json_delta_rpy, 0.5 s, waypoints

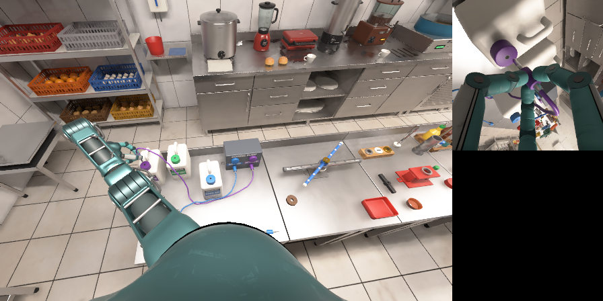R 515 391 238, 48 -38 -79, 54 -58 60, 11, tips 0 -8 147, 14 8 150, -14 8 150. Base. Camera 104 2 829, 61 1 -79, 2 -100 0

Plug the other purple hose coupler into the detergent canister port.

{"arm": {"position": {"x": -3.3, "y": -2.2, "z": -5.2}, "rotation": {"roll": -0.5, "pitch": 0.5, "yaw": -0.5}, "grip": 0.00, "thumb": {"thumb_x": 0.0, "thumb_y": 2.0, "thumb_z": -1.0}, "index": {"index_x": -28.0, "index_y": -10.0, "index_z": -18.0}, "middle": {"middle_x": 27.0, "middle_y": -9.0, "middle_z": -17.0}}, "base": {"forward": 0.1, "left": 0.0, "turn_left": 0.0}}
